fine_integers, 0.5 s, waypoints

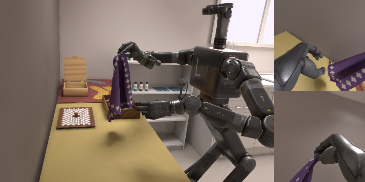R 539 -12 452, 88 41 -24, 22 11 97, 0, tips 14 39 125, 24 48 125, 7 50 126, -10 43 56, -22 42 51. L 474 196 252, 45 -85 -26, -88 -47 1, 30, tips 15 -24 124, 24 -69 125, 7 -70 125, -10 -40 66, -21 -39 59. Base. Camera 755 1088 587, -26 -92 -28, -96 25 7
53856,-1219,45192,10987,17409,13589,0,1447,3934,12491,2407,4799,12486,730,4975,12646,-1007,4329,5580,-2181,4160,5077,47421,19598,25170,17953,-10720,13706,3027,1489,-2445,12402,2380,-6946,12530,670,-6997,12494,-1000,-4018,6627,-2146,-3893,5943,0,0,0

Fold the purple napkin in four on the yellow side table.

53864,-2066,45200,12086,16189,12615,40,1683,6007,11671,2095,3967,12121,523,3864,11980,-1020,4357,5562,-2141,4160,5074,47153,17809,24064,18296,-10460,14006,3371,1490,-2245,12402,2380,-7146,12530,670,-7097,12494,-1003,-4020,6644,-2075,-3874,5919,-2,-4,0
